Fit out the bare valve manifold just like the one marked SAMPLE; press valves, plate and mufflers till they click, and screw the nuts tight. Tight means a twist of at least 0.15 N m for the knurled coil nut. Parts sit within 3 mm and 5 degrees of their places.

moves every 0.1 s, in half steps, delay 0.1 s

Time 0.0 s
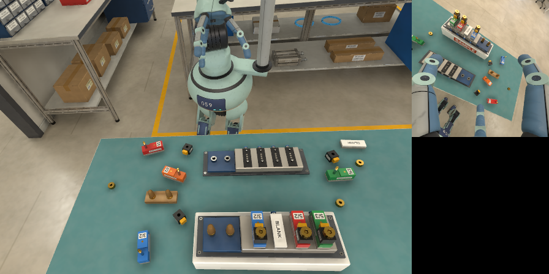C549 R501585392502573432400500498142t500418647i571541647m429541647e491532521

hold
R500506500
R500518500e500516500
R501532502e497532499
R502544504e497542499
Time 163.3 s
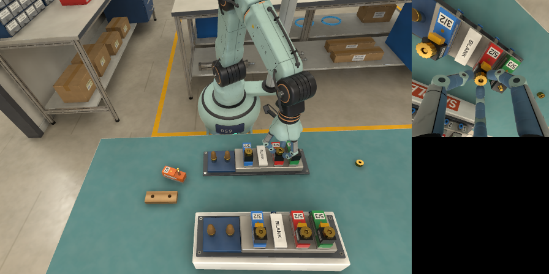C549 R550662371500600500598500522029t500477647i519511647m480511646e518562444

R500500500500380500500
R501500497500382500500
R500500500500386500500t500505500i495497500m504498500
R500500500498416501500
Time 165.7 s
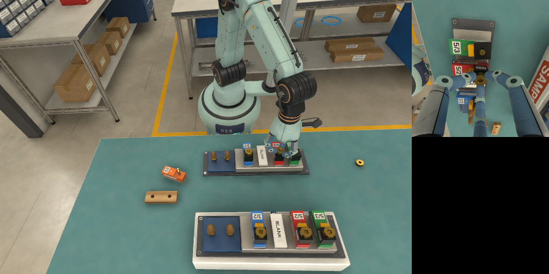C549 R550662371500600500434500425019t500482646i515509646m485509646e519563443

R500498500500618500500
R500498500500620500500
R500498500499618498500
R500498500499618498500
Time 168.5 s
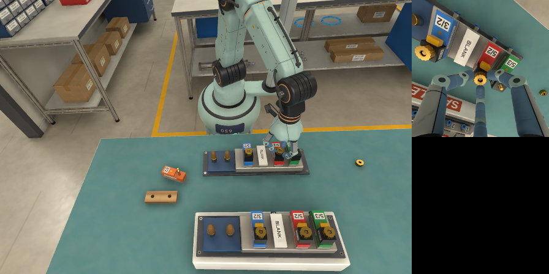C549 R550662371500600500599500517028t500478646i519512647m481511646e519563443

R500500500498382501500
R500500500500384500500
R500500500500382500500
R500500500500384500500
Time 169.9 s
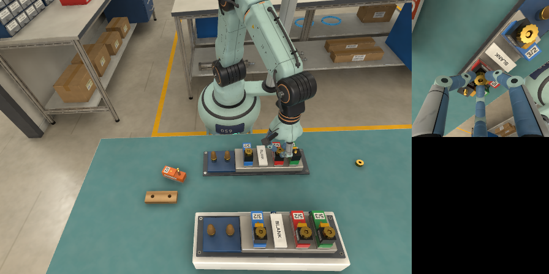C549 R550662371500600500484500599020t500482646i516509646m484509646e519563443

R500500500500534500500t500513494i482491490m517490490
R500500500500566500500t500513494m517490490
R500498500500594500500i482490490
R500498500500606500500t500514493i481490489m518489489
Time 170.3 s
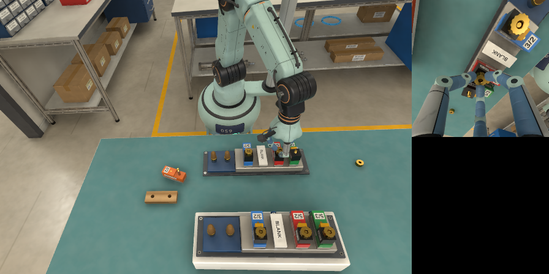C549 R550662371500600500512500599019t500483646i515509646m485509646e519563443

R500500500500608500500t500516492i478488487m521488487
R500498500500612500500t500518491i476487485m523487485
R500498500500610500500t500519490i475487484m524486484
R500498500500606500500
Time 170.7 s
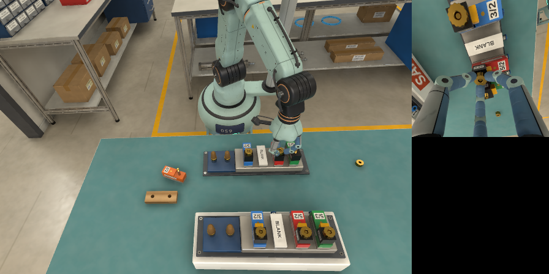C549 R550662371500600500581500559018t500483646i515509646m485509646e519563443

R500498500500608500500
R502498499500610500500
R502498499500610500500
R500498500500610500500
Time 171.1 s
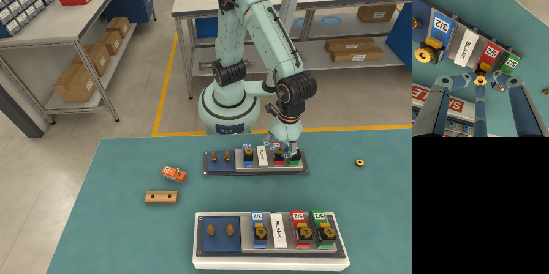C549 R550662371499600500596501472018t500483646i514509646m485508646e519563443

R500498500499610498500
R500498500499608498500
R499498498502608499500
R499498498502608499500
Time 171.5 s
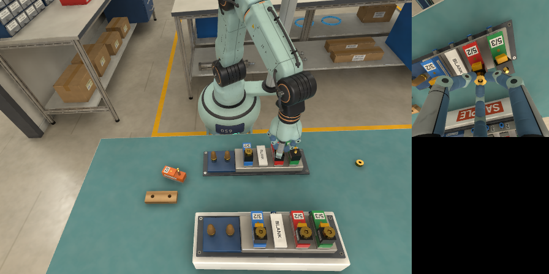C549 R550662371500600500553500415018t500483646i514509646m485508646e519563444

R500498500500610500500
R500498500500610500500
R500498500500604500500
R500498500500580500500
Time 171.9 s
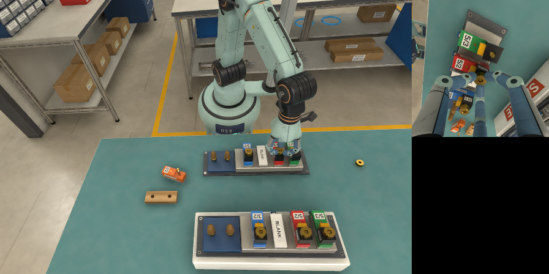C549 R550662371500600501465500406018t500483646i514509646m485508646e519563443

R500498500500550500500
R500498500500524500500t500516491i479488486m522489486
Rt500513494i483491490m518491490
hold
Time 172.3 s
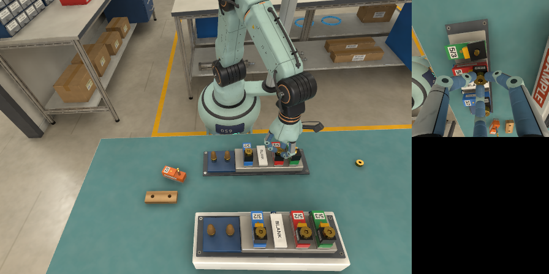C549 R550662371500600501437500422018t500483646i514509646m485508646e519563443

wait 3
R500496500
hold
hold
R500496500500518500500
R500496500500534500500
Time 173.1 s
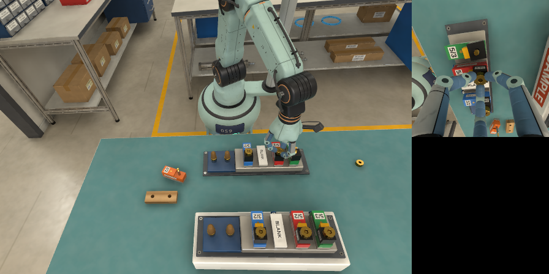C549 R550662371500600501436500423019t500483646i515509646m485509646e519563443

R500498500500538500500t500514493i481491489
R500498500500540500500
R500496500500540500500
R500496500498540501500
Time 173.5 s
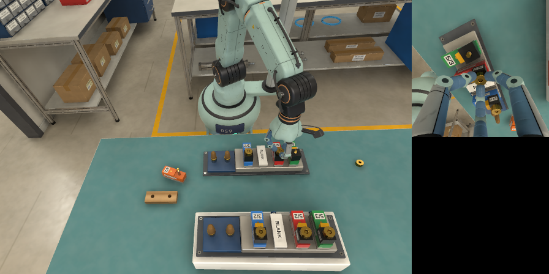C549 R550662371500600501416500446019t500483646i515509646m485509646e519563443

R500496500498540501500t500516491i478490487m520488487
R500496500499540498500t500518490i475489485m523486485
R499498498499540498500t500520488i472488482m524484482
R499496498500540500500t500520489i472489482m524482482
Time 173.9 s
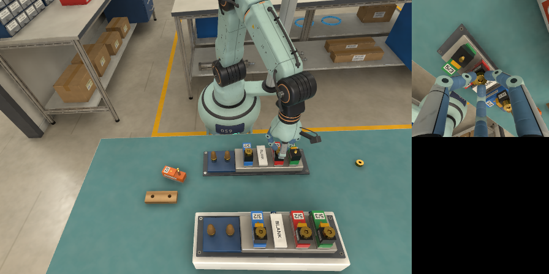C549 R550662371500600500403500477018t500483646i516507646m486511646e519563443

R500496500500540500500i472491482
R498498501500540500500m523479482
R498498501500540500500t500518490i471493483m522478482
R501502502501540502500t500516491i478489485m521482484
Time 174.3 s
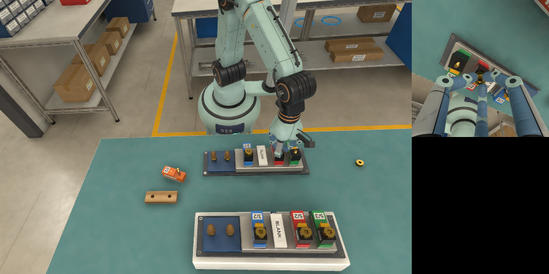C549 R550661371500600500400500502010t500488643i512506644m490511645e518562444

R503506501501540502500
R503506501502538499500t500514492i478489485m520483484
R503506501502530499500
R502506499500520500500
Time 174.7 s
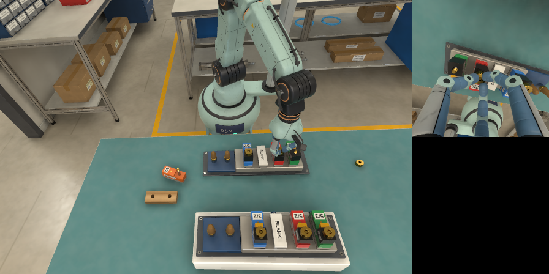C549 R550661371500600500405500530011t500488643i513505644m491512644e518562444

R502506499500516500500
R502506499502514499500
R502506499502514499500
R502506499501514502500
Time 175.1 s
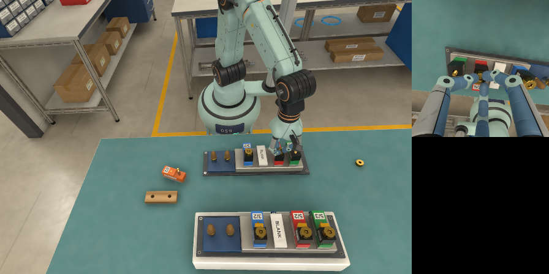C549 R550661371501600500409501542012t500488643i514504644m492514644e518562444

R502506499501514502500
R502506499502514499500
R500506500502514499500
R500506500502514499500
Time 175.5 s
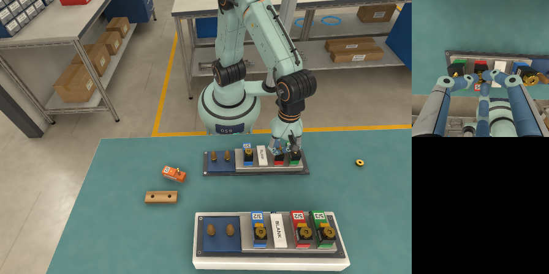C549 R550661371500600499414501551012t500488643i515503644m493514644e518562444

R502506499501514502500
R502506499501516502500
R500506500502524499500
R500506500502534499500
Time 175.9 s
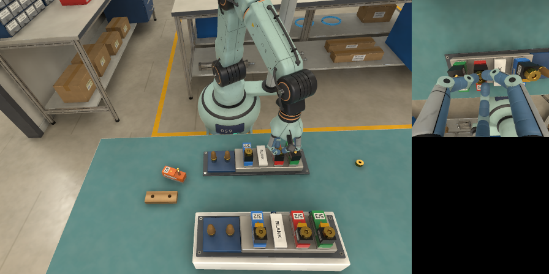C549 R550661371500600499420500560012t500489643i515502644m494515644e518562444

R500506500503540501500
R500506500503538501500
R500506500500524500500
R500506500500510500500
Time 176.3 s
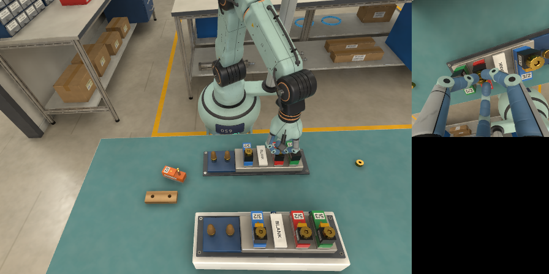C549 R550661371500600499438501579013t500489643i516500644m496516643e518562444

hold
R500506500503500501500
hold
R500500500500500500500
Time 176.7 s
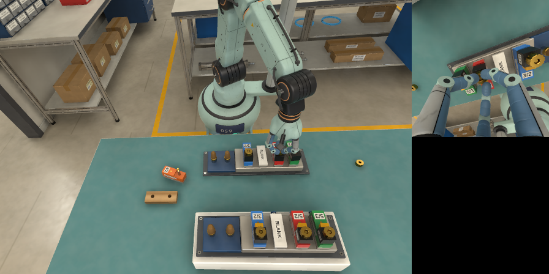C549 R550661371500600499439501580013t500489643i516500644m496516643e518562444

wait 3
Ri475493484m514480485
Rt500509495i479495488m511482489
Rt500498500i492502496m499489497
Rt500489503i504509501m487496502
Rt500487504i507511503m483498504
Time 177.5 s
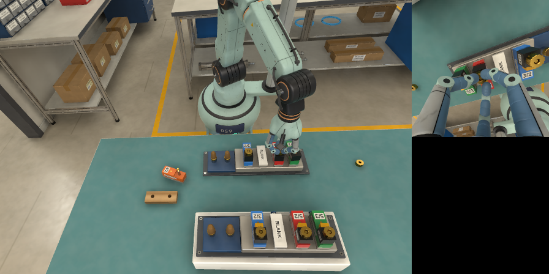C549 R550661371501600499439501579013t500488643i516500644m496516643e518562444

Rt500486504i508512503m482500504
Rt500494502i504506502m490500502
Rt500499500m497499500
hold
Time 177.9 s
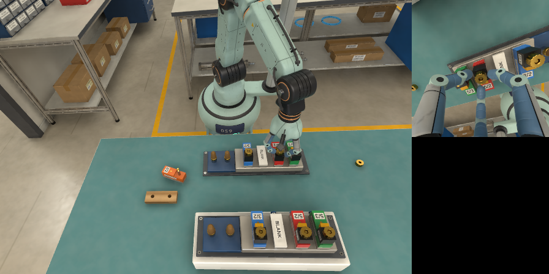C549 R550661371500600499439501580035t500474647i522513647m478513647e518562444

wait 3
R500502500
R500502500503500501500
hold
hold
